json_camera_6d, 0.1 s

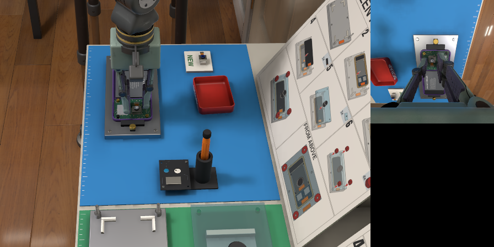R -91 -46 1147, -5 69 72, -100 2 -8, 22. Camera 851, 5 -69 -72
{"arm": {"position": [-0.091, -0.046, 1.147], "rotation": [0.073, 0.723, -0.687, -0.996, 0.021, -0.083], "gripper": 0.022}}

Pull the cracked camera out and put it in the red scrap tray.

{"arm": {"position": [-0.091, -0.043, 1.149], "rotation": [0.073, 0.723, -0.687, -0.996, 0.021, -0.083], "gripper": 0.022}}
